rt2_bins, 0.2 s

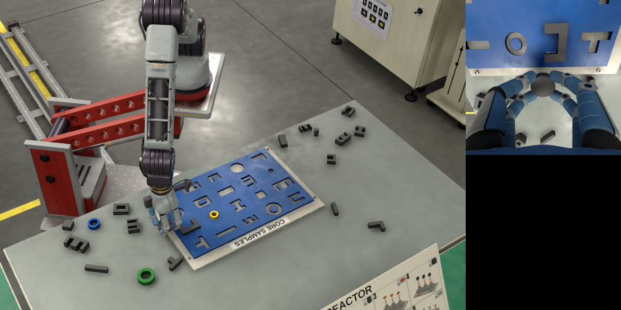R 314 -550 52, 0 0 -100, 65 -76 0, 19, tips 19 -18 146, 18 17 146, -18 18 146, -18 -19 146. Base. Camera 644 -1684 1443, -9 72 -69, 99 13 1

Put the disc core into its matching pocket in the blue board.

0 149 164 132 128 128 128 246 128 129 128 128 127 128 128 127 127 128 129 128 128 128 128
